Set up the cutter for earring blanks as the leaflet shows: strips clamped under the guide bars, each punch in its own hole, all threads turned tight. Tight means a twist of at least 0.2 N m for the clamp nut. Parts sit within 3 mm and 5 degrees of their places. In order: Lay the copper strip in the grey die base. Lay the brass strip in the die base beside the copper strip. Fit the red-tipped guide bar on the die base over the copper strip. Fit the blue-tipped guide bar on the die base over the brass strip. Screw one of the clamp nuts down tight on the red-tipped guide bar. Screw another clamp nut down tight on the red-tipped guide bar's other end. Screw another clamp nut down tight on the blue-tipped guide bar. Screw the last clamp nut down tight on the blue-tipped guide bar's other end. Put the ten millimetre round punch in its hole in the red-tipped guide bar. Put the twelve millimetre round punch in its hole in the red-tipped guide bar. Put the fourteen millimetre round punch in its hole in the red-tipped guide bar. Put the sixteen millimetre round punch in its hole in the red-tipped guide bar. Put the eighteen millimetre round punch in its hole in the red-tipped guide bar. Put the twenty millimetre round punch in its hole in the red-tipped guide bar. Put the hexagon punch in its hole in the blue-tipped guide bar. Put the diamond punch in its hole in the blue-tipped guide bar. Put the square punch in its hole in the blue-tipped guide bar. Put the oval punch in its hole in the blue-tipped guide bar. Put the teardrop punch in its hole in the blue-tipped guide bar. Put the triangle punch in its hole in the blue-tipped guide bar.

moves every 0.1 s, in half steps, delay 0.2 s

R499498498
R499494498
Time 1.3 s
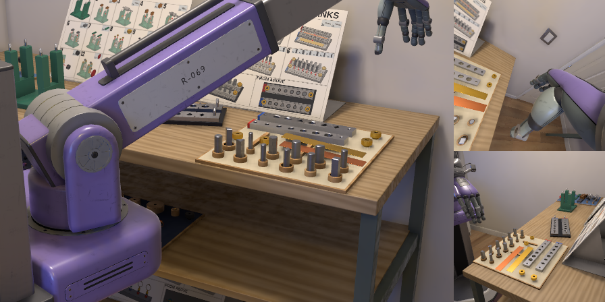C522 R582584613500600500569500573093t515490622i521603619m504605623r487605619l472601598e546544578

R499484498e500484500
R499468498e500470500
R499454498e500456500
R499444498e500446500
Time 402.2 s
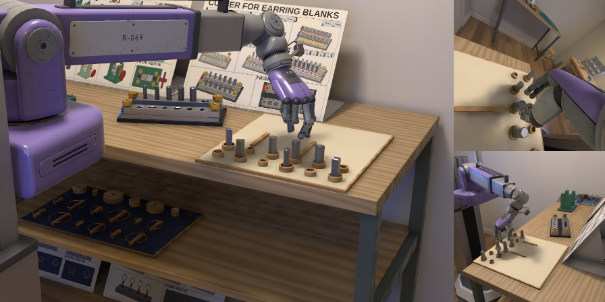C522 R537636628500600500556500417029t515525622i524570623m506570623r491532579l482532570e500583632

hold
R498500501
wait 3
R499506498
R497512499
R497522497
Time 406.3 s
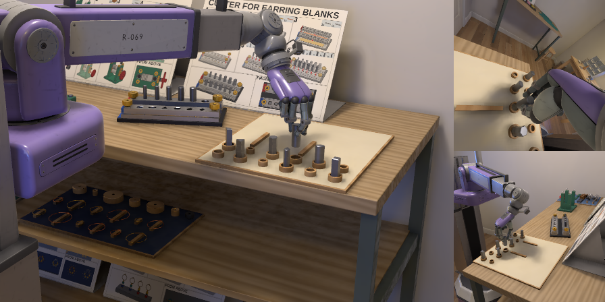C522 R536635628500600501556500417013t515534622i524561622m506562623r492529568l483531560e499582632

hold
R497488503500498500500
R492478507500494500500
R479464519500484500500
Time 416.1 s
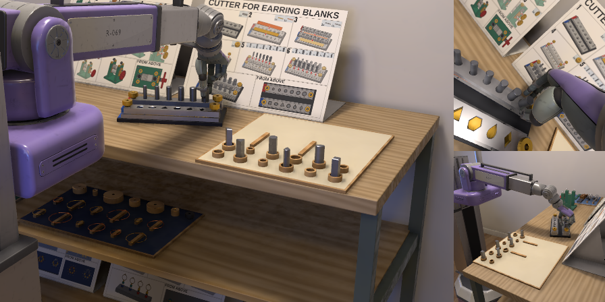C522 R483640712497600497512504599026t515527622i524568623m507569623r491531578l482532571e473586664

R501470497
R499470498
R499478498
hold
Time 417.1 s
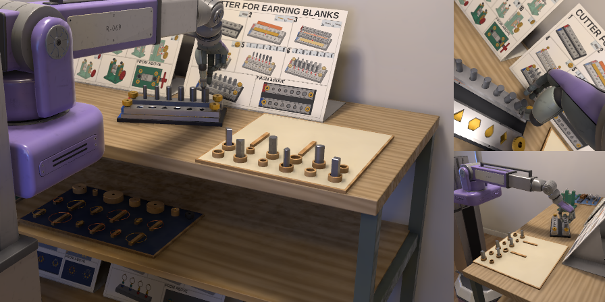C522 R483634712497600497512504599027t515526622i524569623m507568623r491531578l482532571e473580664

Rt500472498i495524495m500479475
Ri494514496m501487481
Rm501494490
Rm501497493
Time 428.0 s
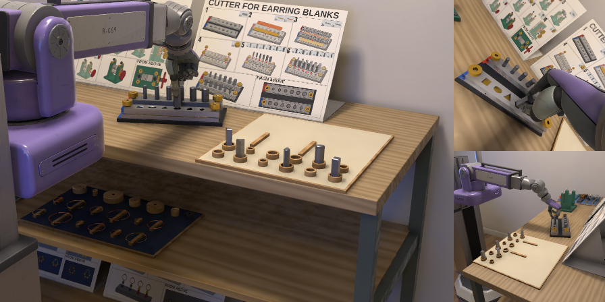C522 R466636696501600496507504600000t516537622i516565623m507532573r492529566l483531558e457582647

R499502498500498500500
R499500498500516500500
R499500498
R501500497500496500500
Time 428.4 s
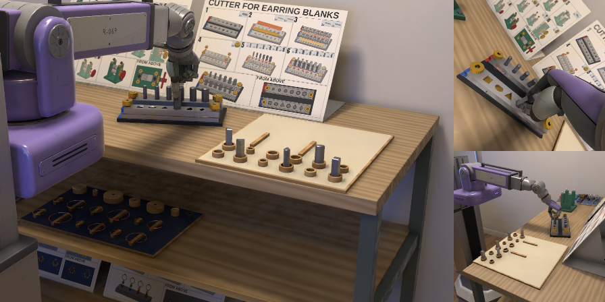C522 R466637696501600495505505600000t516537622i516565623m507532573r492529566l483531558e458583648

R501500497500486500500
R502502499500494500500
R501502497500504500500t500507497
R499500498
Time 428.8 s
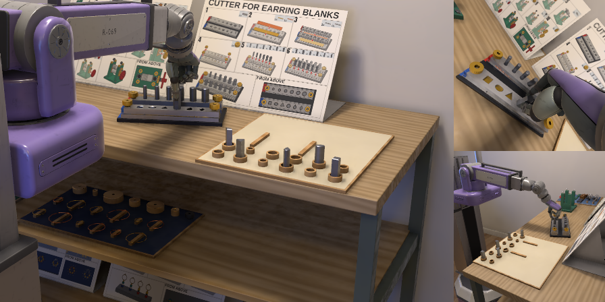C522 R466638696501600495505505600000t516537622i516565623m507532573r492529566l483531558e457583647

hold
hold
hold
hold
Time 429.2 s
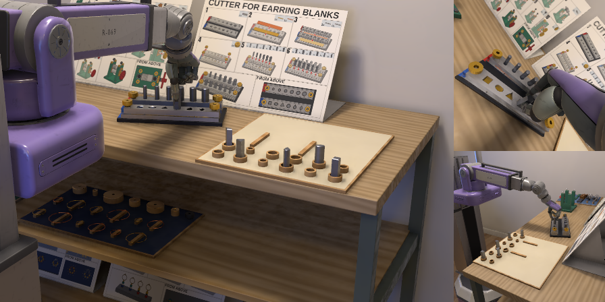C522 R466638696501600495507505600000t516537622i516565623m507532573r492529566l483531558e457583647

R501496497
hold
hold
R501498497
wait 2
R501500497
R501504497
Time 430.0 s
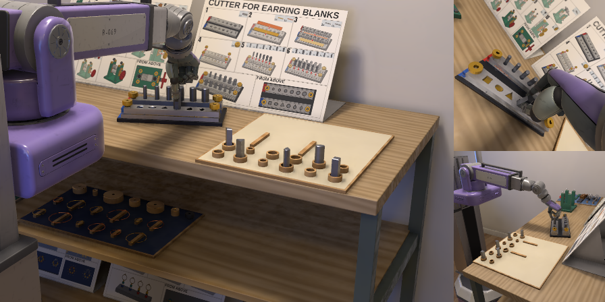C522 R466638696501600495507505600000t516537621i516565623m507532573r492529566l483531558e457583647

R501508497
R501508497
R501506497
R501504497
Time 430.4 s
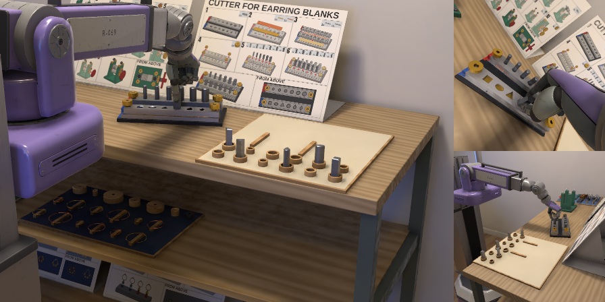C522 R466639695501600495507505600000t516537621i516565623m507532573r492529566l483531558e457584647

hold
hold
hold
Rt500504499i500497500r500500499
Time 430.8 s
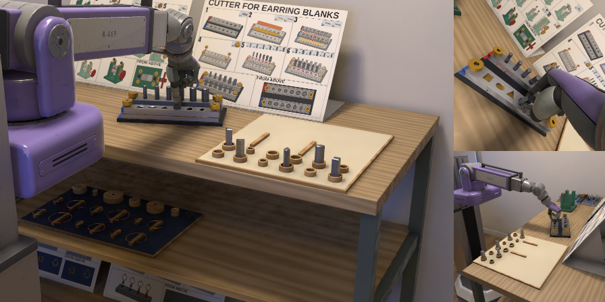C522 R467641695501600495507505600000t516537621i516565623m507532573r492529566l483531558e457585647

Rt500499500i500499500r500500501
Ri500501500r499500500
Rt500499500r500500499
Ri500501500r500500499
Rt500499500i500502500
Rt500497500i500504500
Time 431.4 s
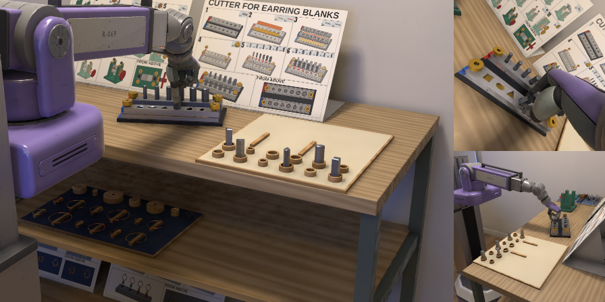C522 R466641695501600495507505600000t516536622i516567623m507532573r492529567l483531559e457585647

Rt500497500
Rt500494500i500502500m500500504r500500503l500500504
Rt500494500i500499500m500502507r499501507l500499505
Rm500501506l500501508
Ri500498500r499502506l500501505
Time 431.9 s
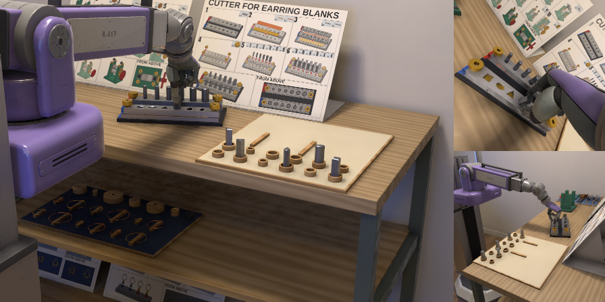C522 R467641695501600495507505600004t515532622i516570623m507532574r492529567l483531559e457585647

Rm499502507r500501503l500501504
Rt500499500m499503507r500501503
Ri499500500l500501502
Rr500500502l500501502
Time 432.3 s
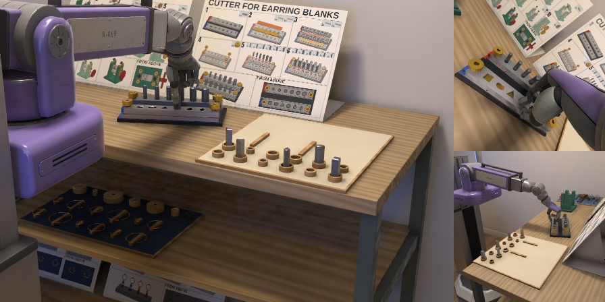C522 R467641695501600495507505600008t515528622i516568623m507534581r491531575l482531566e457585647

Rr500500501l500501502
Rl500501502
R499494498l500501502
R499490498
R501482497
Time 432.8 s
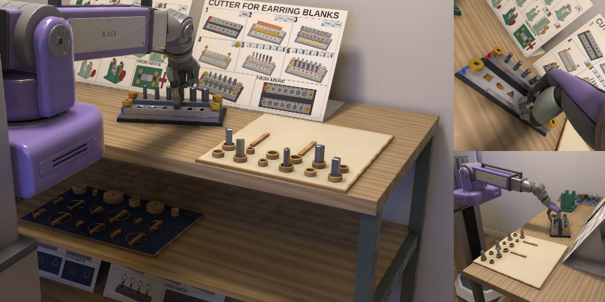C522 R466641695501600495507505600010t515527622i515568623m506536587r491531578l482532570e457585647

R503474497500502500500
R505458492501502502500
R514450480501502504500
R535460451502506512500
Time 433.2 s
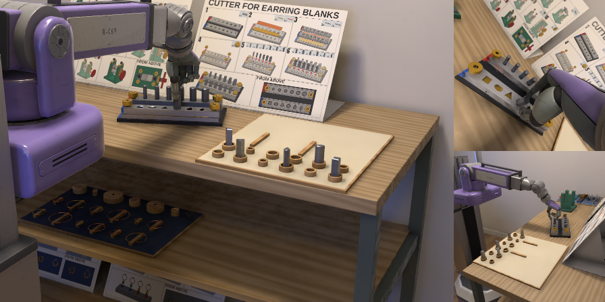C522 R467637695501600495508505600010t515527622i515568623m506536587r491531578l482533570e457583647

R557482419504508518500
R576500390507512523500
R588510371506514528500
R594518364507514529500
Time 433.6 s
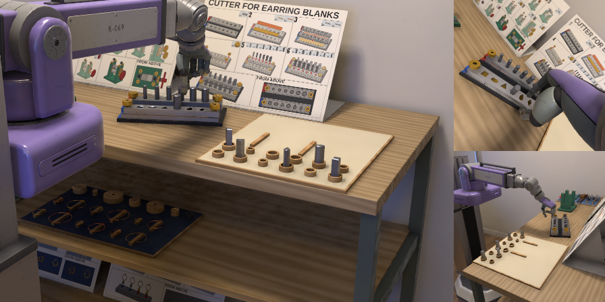C522 R474631684492600498511503599010t515527622i515568623m506536587r491531578l482533570e464577638

R595522366507514529500
R583522379508512527500
R569518399506510521500
R545512434503506514500
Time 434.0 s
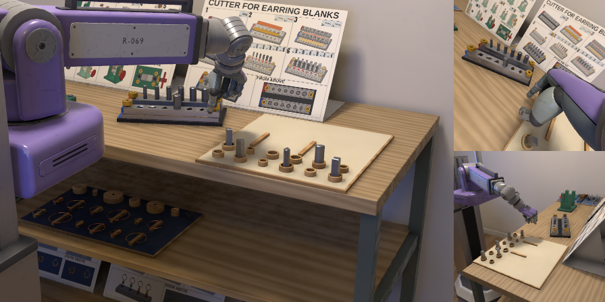C522 R492634657472596506521500598010t515527622i515568623m506536587r491531578l482533570e482582613

R525508465501504508500
R510504488
hold
hold
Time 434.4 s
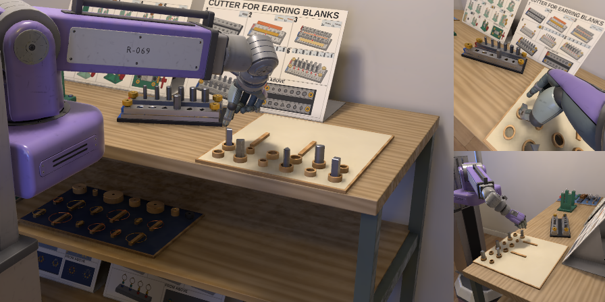C522 R500636645464593511525499597010t515527622i515568623m506536587r491531578l482533570e493587600

hold
hold
hold
R498500501
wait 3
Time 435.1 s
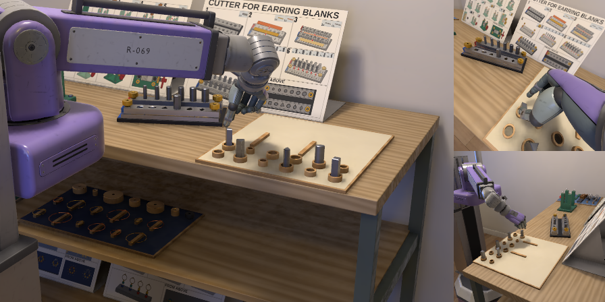C522 R500636645464593510525500597010t515527622i515568623m506536587r491531578l482533570e493587600

R499506498500498500500
R501514497
R501522497500498500500
R501528497500498500500
R499528498
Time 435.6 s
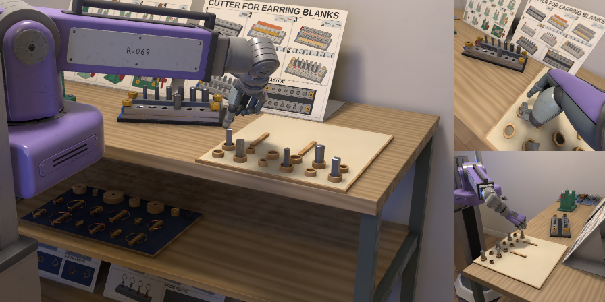C522 R500638645463593510525500597010t515527622i515568623m506536587r491531578l482533570e494588600

R499524498
R500516500
R500510500
hold
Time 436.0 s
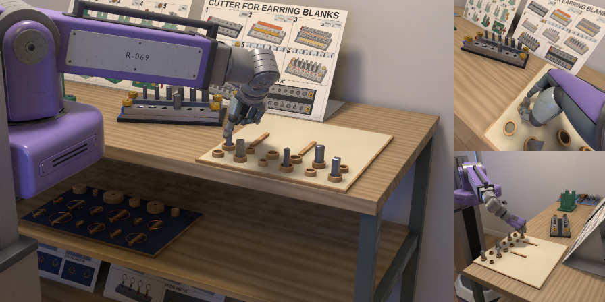C522 R500643645463593509524500597010t515527622i515568623m506536587r491531578l482533570e494593600

hold
hold
Rt500503500i501495499
Rt500504500i501494499
Rt500504500i501496499
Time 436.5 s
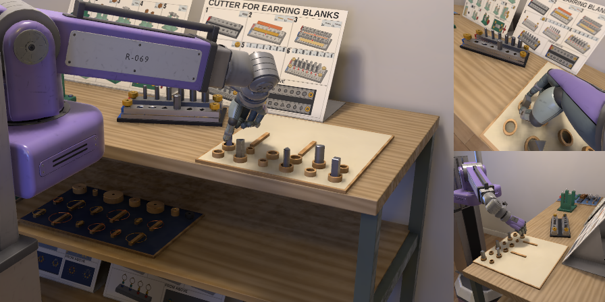C522 R500645645463593509524500597010t515527622i515568623m506536587r491531578l482533570e494594600

Rt500504500i500501500
Rt499504500i499503501
Rt499504500
Rt500504500i500506500
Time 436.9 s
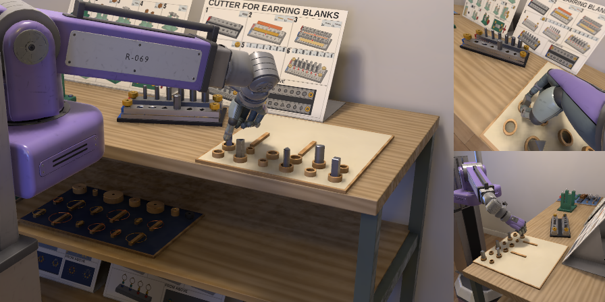C522 R500645645463593509524500597003t515531622i516563622m506536587r491531578l482533570e494594600

Rt500504500i500505500
Rt500504500
Rt500504500
hold
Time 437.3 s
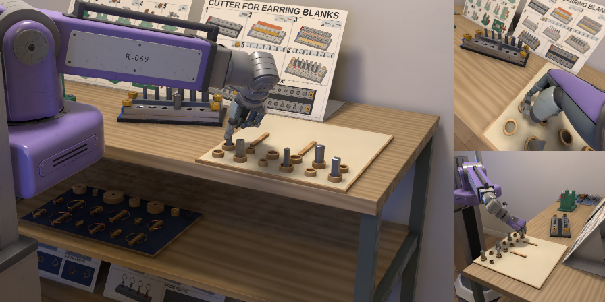C522 R500645645463593509524500597001t515536622i515569623m506536587r491531578l482533570e494594600

Rt500503500
Rt500503500
Rt500504500
hold
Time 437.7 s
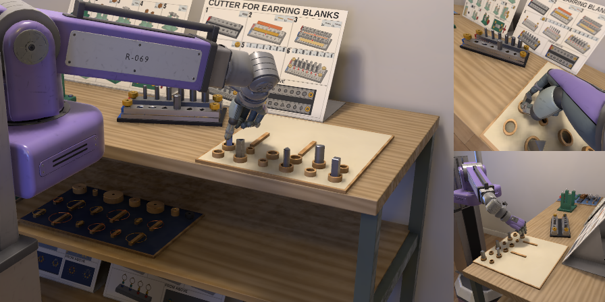C522 R500645645463593509524500597000t515539622i515571623m506537587r491531578l482533570e494594600

Rt500503498i500492499m500499499r500500499
Rt500504498i500491499m500498496r500499496l501499497
Rt499503499i500495499m500499500r500500499l500500501
Rt500501499i500501500l500500501
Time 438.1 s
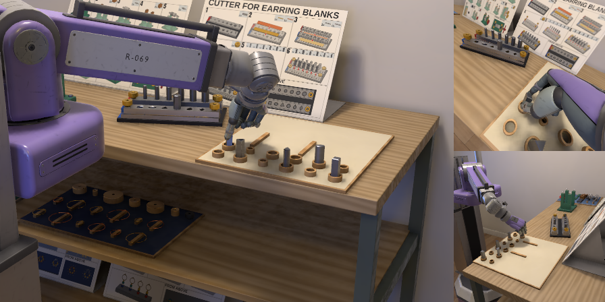C522 R500645645463593509524500597000t515541622i515569623m506537587r491531578l482533570e494594600

Rt501506497i501497499m500499499r500500499l501500500
Rt501508496i501495499m501498496r500499496l501499496
Rt501506498i501494499l502499496
Rt500505498m500498496r500499496l502499496
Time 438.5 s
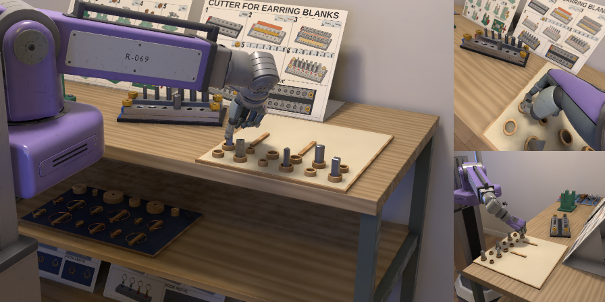C522 R500645645463593509524500597000t515540622i515565623m506536587r491531577l482532570e494594600

Rm500498496r500499496l501500496
Rm500498496r500499496l501499496
R499496498t500506498m500498496r500499496l501500497
R499492498m500498496r500499496l501500497
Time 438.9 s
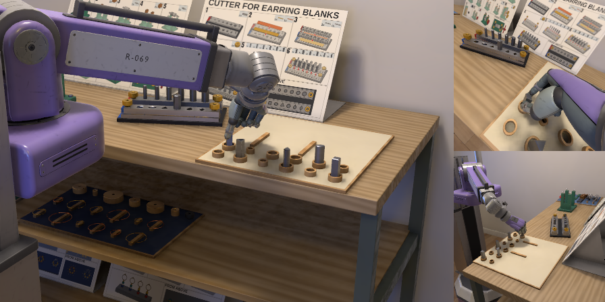C522 R500645645463593509524500597000t516541621i516564622m506535584r492530573l483531564e494594600

R500488500
R500480500i500496499m501499496r500500496
R500474500
R499468498m500499496
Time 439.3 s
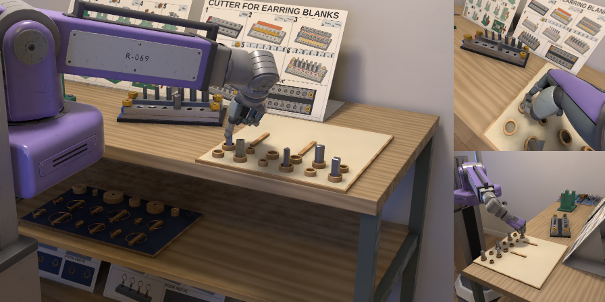C522 R500644645463593509524500597000t516541621i516564622m506534581r492529569l484531560e494593600

R500466500m500499496r500500497
R500468500
R500476500m500499496
R499486498
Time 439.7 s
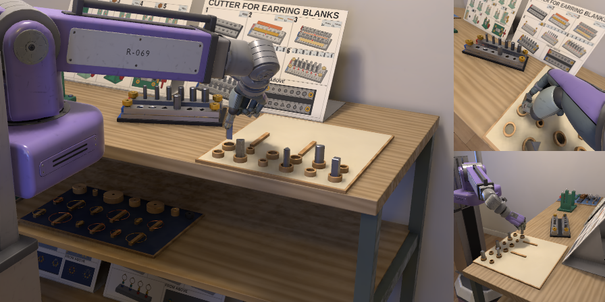C522 R500638645464593509524500597000t516541621i516564622m507534578r492529567l484531559e494588600

hold
R500496500
hold
hold
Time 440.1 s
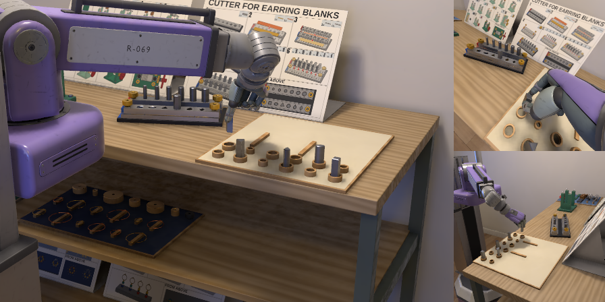C522 R500635645463593509524500597000t515541621i515564622m507533575r492529567l484531559e494585600

R500488506500502500500
R501480519500508500500
R501480549500522500500
R500486579500536500500
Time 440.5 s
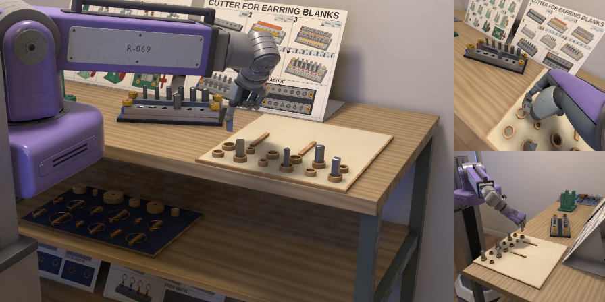C522 R500634646463593509524500597000t515541621i515564622m507533574r492529567l484531559e494585600

R491492606499548498500
R479496621499556498500
R459498623502560499500
R440498619504562499500
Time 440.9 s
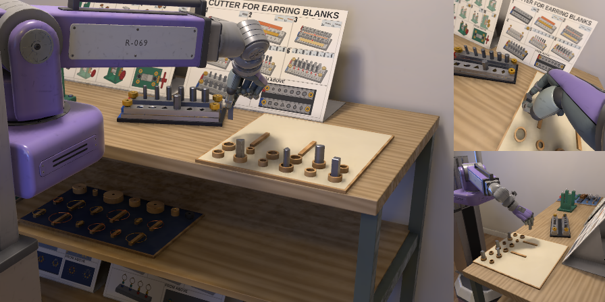C522 R500631660466593516545501589000t515541621i515564622m507533574r492529566l484531559e488582611

R426498605501558497500
R424498588501552497500
R439504564504538499500
R461510538504524499500
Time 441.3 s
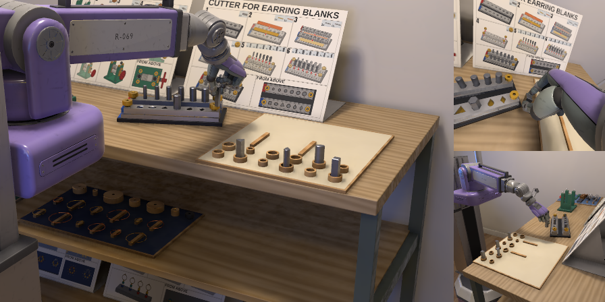C522 R490631684475593527577501564000t515541621i515564622m507533574r492529566l484531559e468582630

R483516517502512499500
R493518505
R499514498
hold
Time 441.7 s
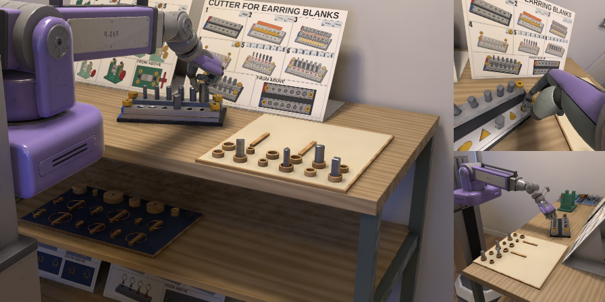C522 R481633694482593533588500548000t515541621i515564622m507533574r492529566l484531559e456584639

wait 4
R501498497
hold
hold
R501498497
hold
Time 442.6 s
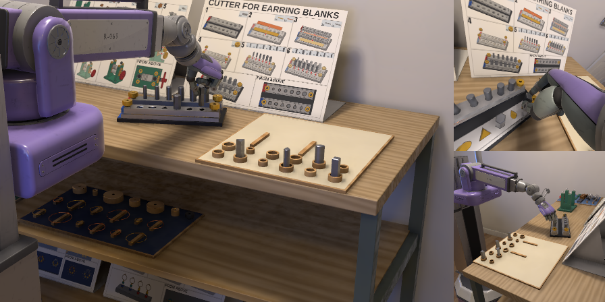C522 R481635694482593533588500548000t515541621i515564622m507533574r492529566l484531559e456586639

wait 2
R501500497501500502500
R501504497
R501506497503500501500
R501506497502498499500
R501506497500496500500
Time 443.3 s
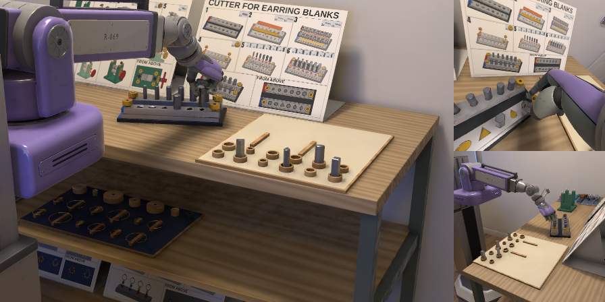C522 R481636694482593533588500548000t515541621i515564622m507533574r492529566l484531559e456586639

R501504497500492500500
R501502497500490500500
R499502498500506500500
R499502498500522500500
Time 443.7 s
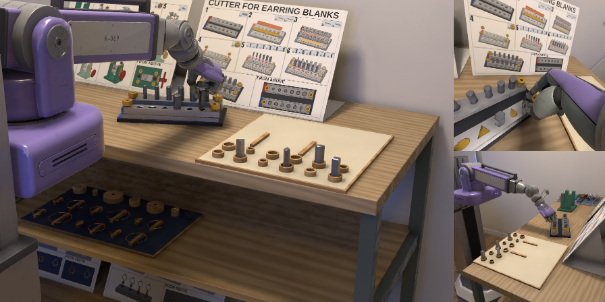C522 R481637694481592533586500551000t515541621i515564622m507533574r492529566l484531559e457588638

R499502498500508500500
R502500499500488500500
R502500499500488500500
R501500497502502499500
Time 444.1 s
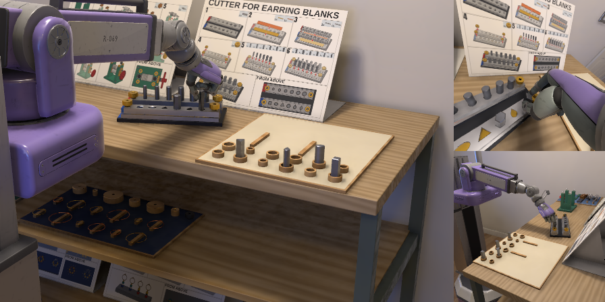C522 R481638694482592534588500547000t515541621i515564622m507533574r492529566l484531559e455588639

R499502498
hold
hold
R502500499498490501500
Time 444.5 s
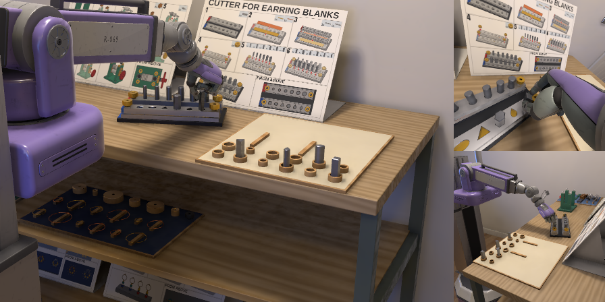C522 R481638694482592534588499548000t516542621i515564622m507533574r492529566l484531559e456588638

R502500499498482501500
R502500499501482502500
hold
R500502500500506500500
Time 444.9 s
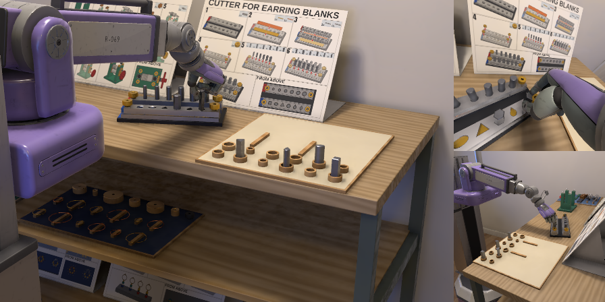C522 R481638694479592532584500554000t516542621i515564622m507533574r492529566l484531559e458588638

R499502498500522500500
R497500499500532500500
R496500500500532500500
hold
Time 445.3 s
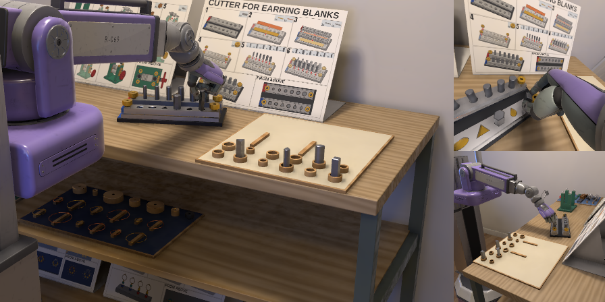C522 R481638694481592534587500548000t516542621i515564622m507533574r492529566l484531559e457588638

R500500500500502500500
R504500499500488500500
R504500499500480500500
R502500499500484500500
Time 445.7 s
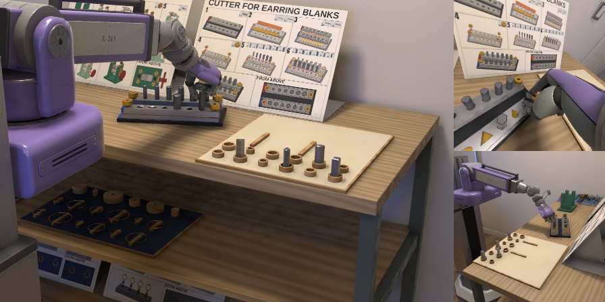C522 R481638694484592535592500540000t516542621i515564622m507533574r492529566l484531559e454588640

hold
Rt500504499i501494499m500500498
hold
hold
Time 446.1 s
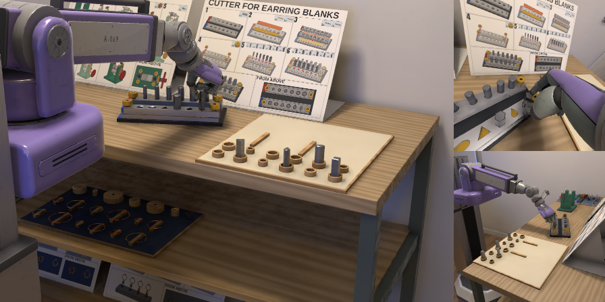C522 R481638694481592534588500548000t516542621i515564622m507533574r492529566l484531559e456588639

hold
R500500500
hold
hold
R499500498500494500500
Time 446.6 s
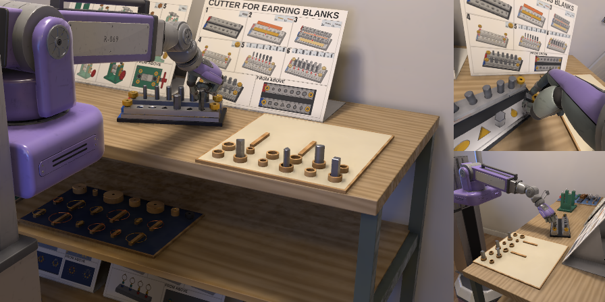C522 R481638694481592534588500548000t516541621i516564622m507533573r492529566l484531559e456588639

R499500498500490500500
R501500497500498500500
R501500497500508500500
R499500498500514500500
